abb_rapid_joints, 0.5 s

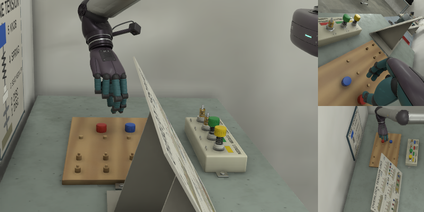R joints -13 86 -54 63 -98 -95 22, 569 -25 74, -1 0 -100, -40 92 0, 33, tips 15 23 124, 24 71 126, 6 71 126, -10 40 66, -21 39 60. Torso joints 842. Base. Camera 511 1062 423, -4 -95 -30, -100 3 5
MoveAbsJ [-13.4,85.7,-54.1,62.5,-98.3,-95.4,21.6], vmax, fine, tool0;
g_MoveTo 32.6;
Set_thumb [14.8,23.1,124.0];
Set_index [23.7,70.7,125.7];
Set_middle [6.3,70.6,125.6];
Set_ring [-9.6,40.1,66.1];
Set_little [-21.2,38.8,59.7];
Set_torso [842.0];
Set_base [0.0,0.0,0.0];

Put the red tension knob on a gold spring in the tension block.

MoveAbsJ [-7.6,92.0,-53.5,47.0,-99.5,-96.7,23.3], vmax, fine, tool0;
g_MoveTo 33.2;
Set_thumb [14.2,22.5,124.7];
Set_index [23.9,70.1,125.7];
Set_ring [-9.7,40.1,66.3];
Set_little [-20.9,38.8,59.7];
Set_base [-0.1,0.0,0.0];
